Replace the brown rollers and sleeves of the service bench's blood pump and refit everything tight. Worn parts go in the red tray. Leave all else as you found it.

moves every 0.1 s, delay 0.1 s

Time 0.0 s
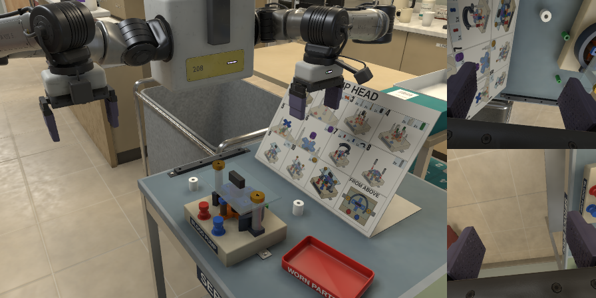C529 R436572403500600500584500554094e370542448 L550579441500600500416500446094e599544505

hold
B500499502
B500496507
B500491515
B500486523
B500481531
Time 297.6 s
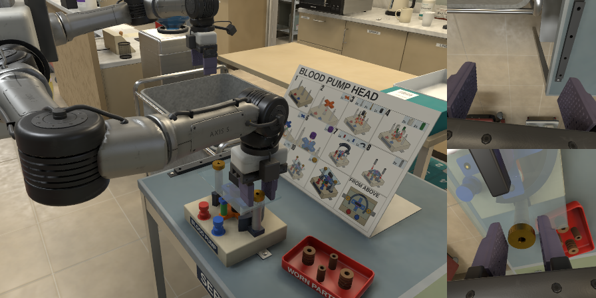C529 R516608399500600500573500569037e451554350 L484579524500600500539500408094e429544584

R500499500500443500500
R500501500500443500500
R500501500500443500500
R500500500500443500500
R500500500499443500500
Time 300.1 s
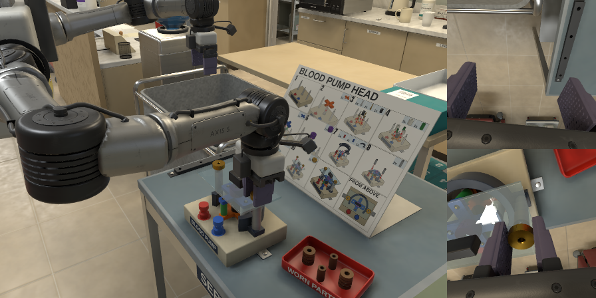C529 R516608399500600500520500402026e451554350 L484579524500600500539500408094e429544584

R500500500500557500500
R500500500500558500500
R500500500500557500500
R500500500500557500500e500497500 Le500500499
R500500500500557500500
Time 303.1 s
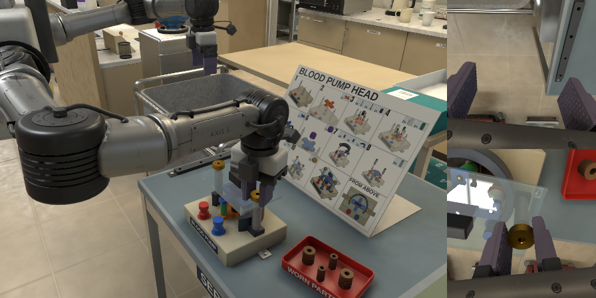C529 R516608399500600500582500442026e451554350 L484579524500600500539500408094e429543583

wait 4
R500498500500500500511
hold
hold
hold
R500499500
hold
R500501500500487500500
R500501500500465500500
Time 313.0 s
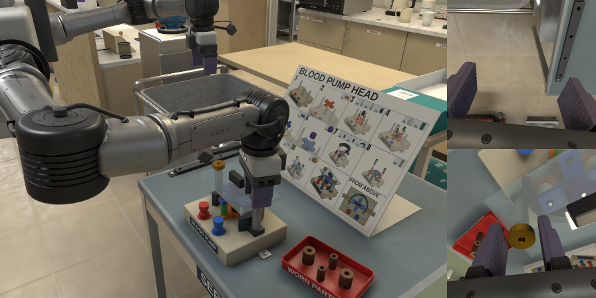C529 R516608399500600500457500591037e451554350 L485579524500600500539500408094e429543584

R500500500500443500500
R500500500500443500500
R500500500500443499500e500497500 Le500500499
R500500500500443499500
R500499500500442500500
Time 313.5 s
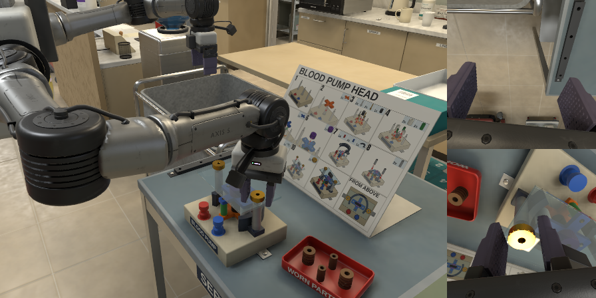C529 R516608399501600500400501498037e451554350 L484579524500600500539500408094e429544583

R499500500499443501500
R500500500500443500500
R500500500500443500500
R500500500500443500500
R500500500500443500500e499497501
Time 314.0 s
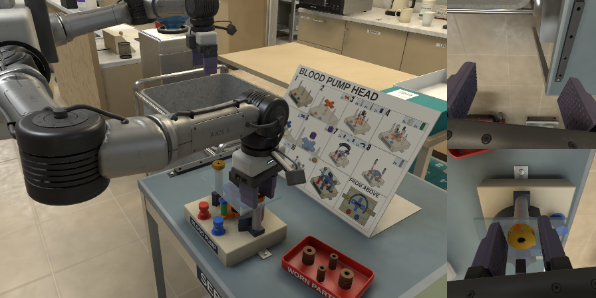C529 R516608399500600500451500413037e451554350 L484579524500600500539500408094e429543583

R500500500500443500500
R501500500500443500463
R500500500500442500500
R500500500500455500500
R500500500500477500500
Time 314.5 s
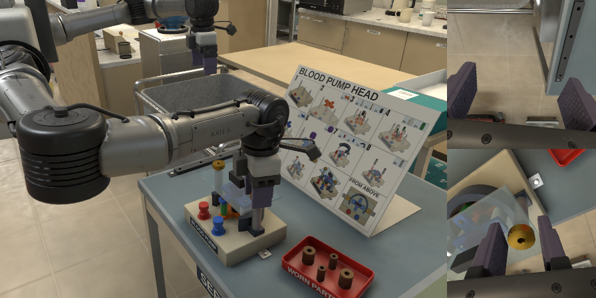C529 R516608399500600500546500411032e451554350 L484579524500600500539500408094e429543583

R500501500500506500500
R500501500500534500500
R500501500500552500500
R500501500500557500500e499498500
R500501500500557500500 Le501505500
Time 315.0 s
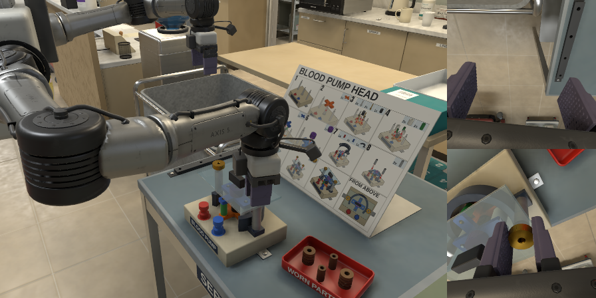C529 R516608399500600500489500401025e451554350 L484579524500600500539500408094e429543584

R500501500500557500500
R500501500500557500500
R500501500500557500500
R500501500500557500500e499498500
R500501500500557499500
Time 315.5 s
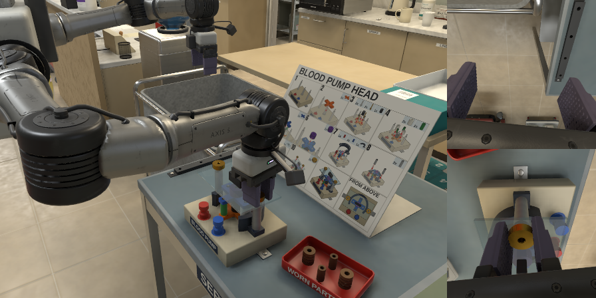C529 R516608399500600500409500459025e451554350 L484579524500600500539500408094e429544584

R500501500500558499500
R500501500500558500500
R500501500500557500500
R500501500500557500500
R500501500500557500500e500497500 Le499500500
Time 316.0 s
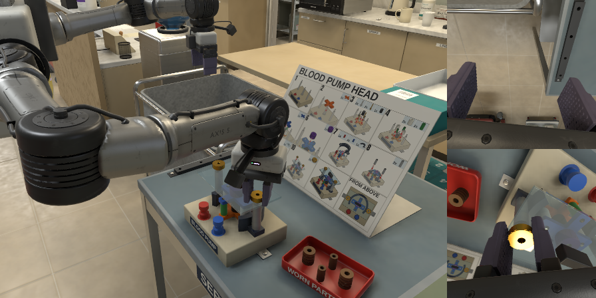C529 R516608399500600500413500550025e451554350 L484579524500600500539500408094e429544584

R500501500500557500500
R500501500500557500500
R500501500500557500500
R500500500500557500500
R500500500500558500500
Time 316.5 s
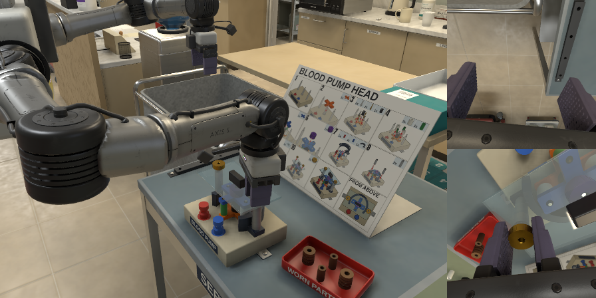C529 R516608399500600500509500600025e451554350 L484579524500600500539500408094e429544584

R500500500500558500500
R500500500500557500500e500498501
R500500500500557500500
R500500500500557500500
R500500500500557500500
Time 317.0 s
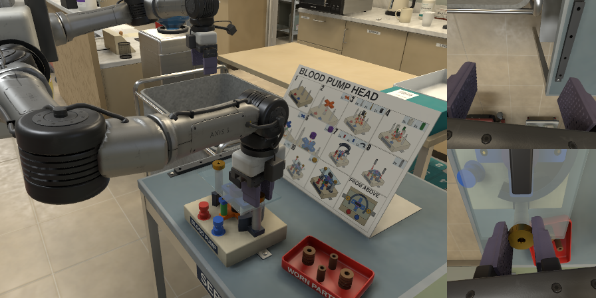C529 R516608399500600500586500551025e451554350 L484579524500600500539500408094e429544584

R500500500500557500500
R500500500500557500500
R500500500500558500500e500497500 Le500500499
R500500500500545500500
R500500500500522500500
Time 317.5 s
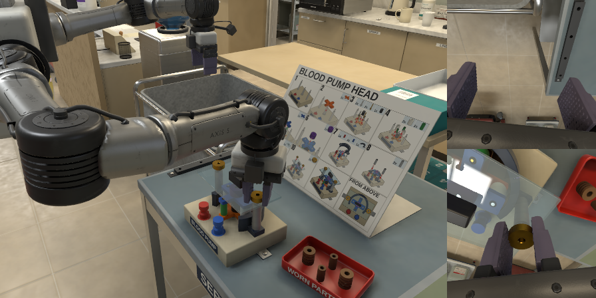C529 R516608399500600500585500447025e451553350 L484579524500600500539500408094e429544583

R500500500500506500500
hold
hold
R500500500500500500512
hold
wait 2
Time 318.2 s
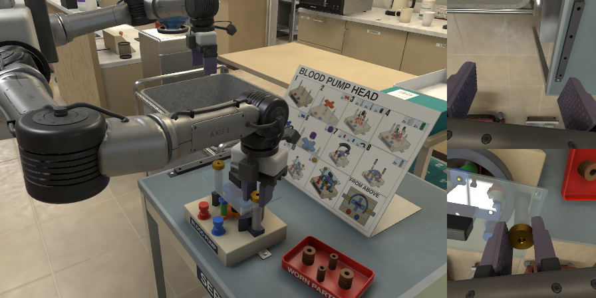C529 R516608399500600500582500443027e451553350 L484579524500600500539500408094e429544583

hold
hold
hold
hold
R500500500500488500500
R500500500500467500500
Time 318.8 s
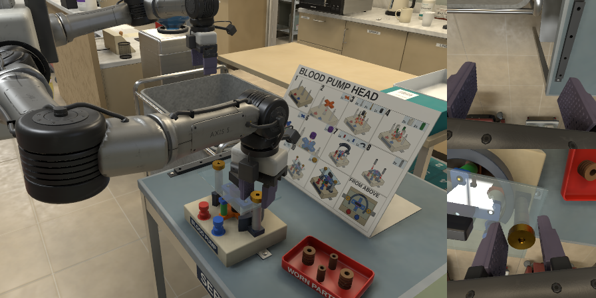C529 R516608399500600500585500448037e451554350 L484579524500600500539500408094e429544583

R500500500500452500500
R500500500500447500500
R500500499500447500500
R500500500500446500500
R500500500500446500500e499497501
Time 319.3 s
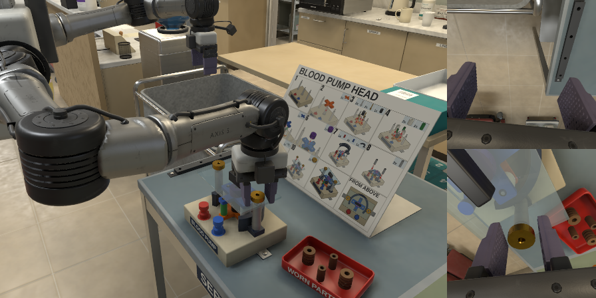C529 R516608399500600500593500538037e451554350 L484579524500600500539500408094e429544583

R500500500500447500500
R500500500500447500500
R500501500500446500500
R500500500500446500500
R500499500500446500500
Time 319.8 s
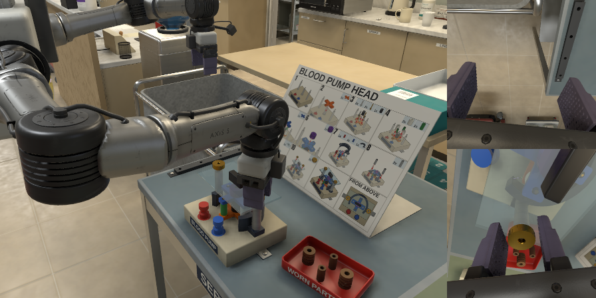C529 R516608399500600500520500598037e451554350 L484579524500600500539500408094e429544583

R500500500499446500500
R500500500500446500500e500498501
R500500500500447500500
R500500500500447500500
R500501500500446500500
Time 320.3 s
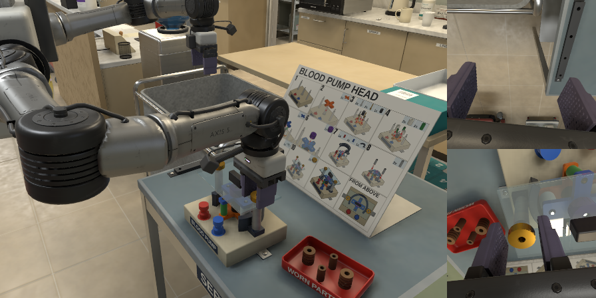C529 R516608399500600500430500572037e451554350 L485579524500600500539500408094e429544584

R500500500500446500500
R500500500500446500500
R500500500500446500500e500497500 Le500500499
R500500500500446500500
R500499500500447500500
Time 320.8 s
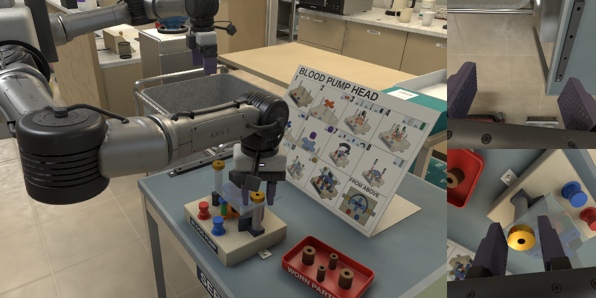C529 R516608399500600500402500481037e451554350 L484579524500600500539500408094e429544583

R500500500500447500500
R500500500500446500500
R500500500500446500500
R500500500500446500500
R500500500500447500463e500498501
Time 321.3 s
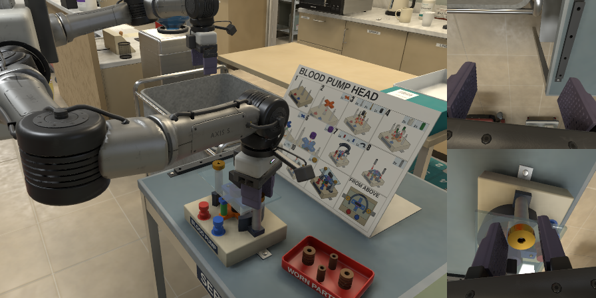C529 R516608399500600500461500408037e451554350 L484579524500600500539500408094e429544583

R500500500500447500500
R500500500500458500500
R500500500500478500500
R500500500500506500500
R500500500500534500500
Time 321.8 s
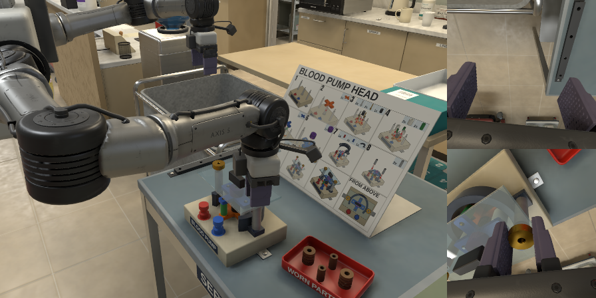C529 R516608399500600500512500401025e451554350 L484579524500600500539500408094e429544583

R500500500500551500500
R500500500500557499500
R500500500500557499500e499498500
R500500500500556500500
R500500500500556500500
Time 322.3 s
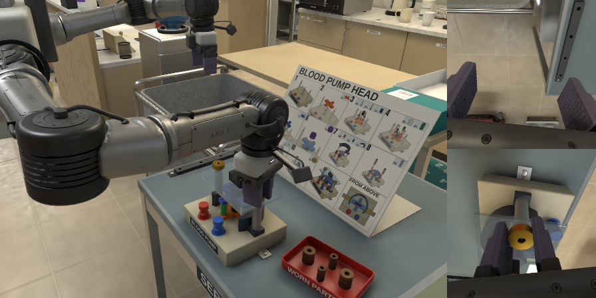C529 R516608399500600500424500435025e451554350 L484579524500600500539500408094e429543584

R500500500500557500500
R500500500500557500500
R500500500500556500500e500498500 Le500500499
R500500500500556500500
R500500500500557500500
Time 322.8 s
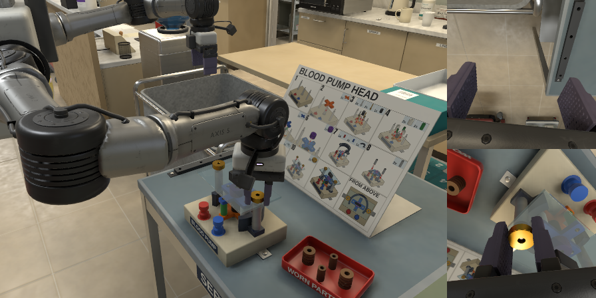C529 R516608399500600500409500542025e451554350 L484579524500600500539500408094e429544584

R500500500500557500500
R500500500500557500500
R500500500500557500500
R500500500500557500500e499497501
R500500500500557500500
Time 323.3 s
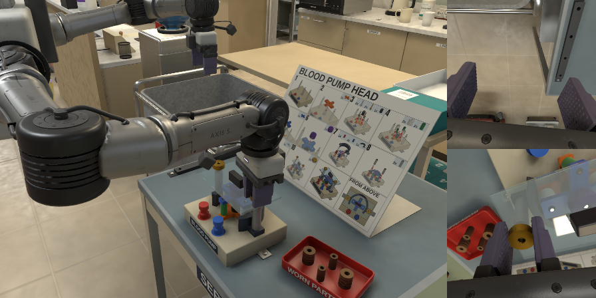C529 R516608399500600500490500599025e451554350 L484579524500600500539500408094e429543584

R500500500500557500500
R500500500500556500500
R500500500500557500500
R500500500500545500500
R500500500500524500500
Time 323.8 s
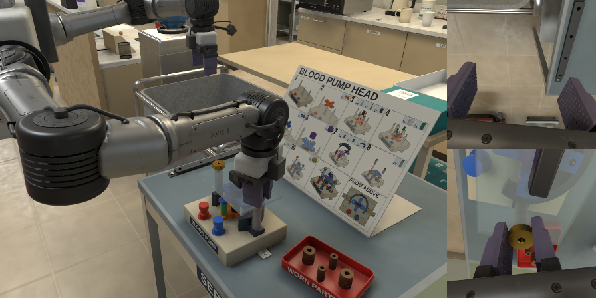C529 R516608399500600500567500574025e451554350 L484579524500600500539500408094e429543584

hold
hold
R500500500500525500500
R500500500500548500500e500497500 Le500501500
R500500500500558500500
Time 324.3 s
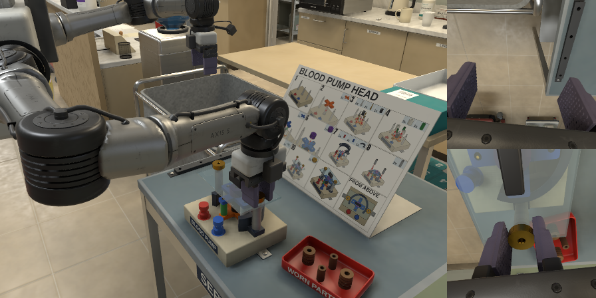C529 R516608399500600500590500544028e451554350 L484579524500600500539500408094e429544584

R500500499500555500509
R500500499500536500500
R500500500
hold
hold
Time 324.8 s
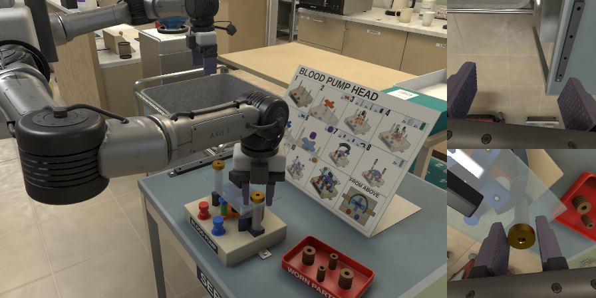C529 R516608399500600500600500493037e451554350 L484579524500600500539500408094e429544584

hold
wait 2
R500485500500500500540
R498471500500500500540
R489465502500500500540
R478469505500500500540
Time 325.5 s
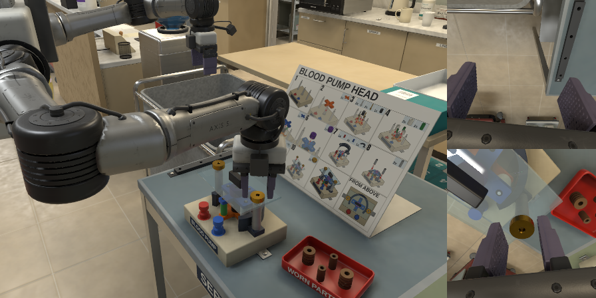C529 R515599399500600500600500493037e450553349 L485579524500600500539500408094e429544584

R466472508500500500540
R458475510500500500540
R454477510500500500540
R455478510500500501532
R460480509
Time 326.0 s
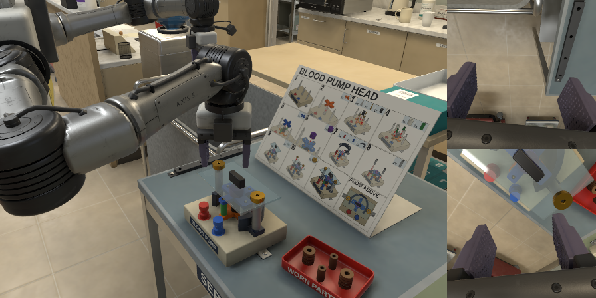C529 R496586403501600500600499493075e440554343 L484579524500600500539500408094e429544584

R468484508
R481491505
hold
hold
hold
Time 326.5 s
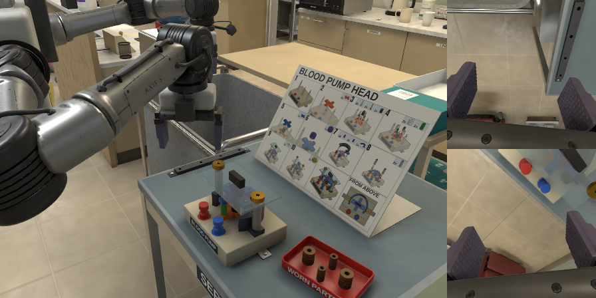C529 R485581406500600500600500493093e438554341 L484579524500600500539500408094e429544584

R500500500
hold
hold
hold
hold
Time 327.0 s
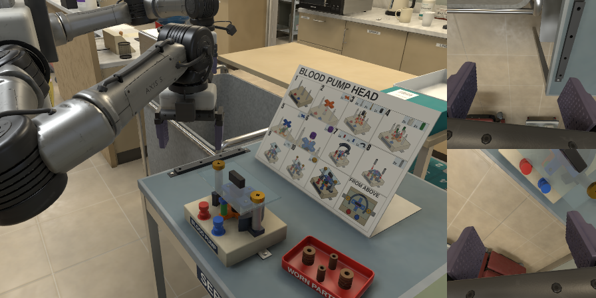C529 R484581406500600500600500493093e438554341 L484579524500600500539500408094e429544584

hold
hold
hold
hold
hold
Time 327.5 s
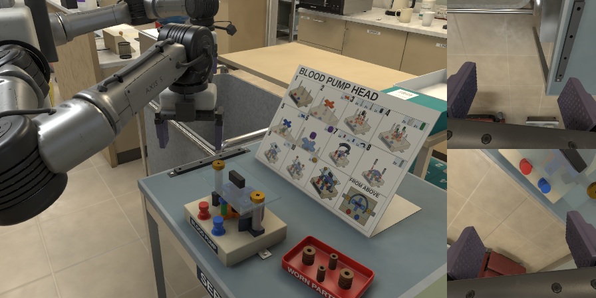C529 R484581406500600500600500493093e438554341 L484579524500600500539500408094e429544584

done
